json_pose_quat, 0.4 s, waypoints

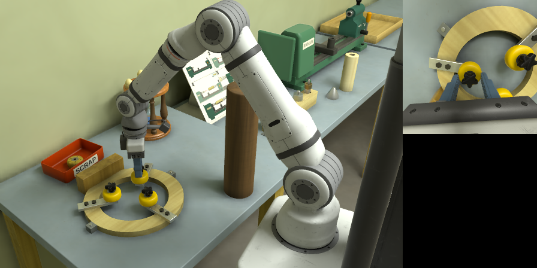R 576 -18 78, 0 0 -100, -56 83 0, 43. Base. Camera -84 821 837, 40 -75 -52, -88 -47 0
{"arm": {"position": [0.576, -0.018, 0.078], "rotation": [0.001, -0.292, 0.957, 0.002], "gripper": 0.043}, "base": [0.000, 0.000, 0.000]}

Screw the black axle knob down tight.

{"arm": {"rotation": [0.000, -0.680, 0.734, -0.001]}}
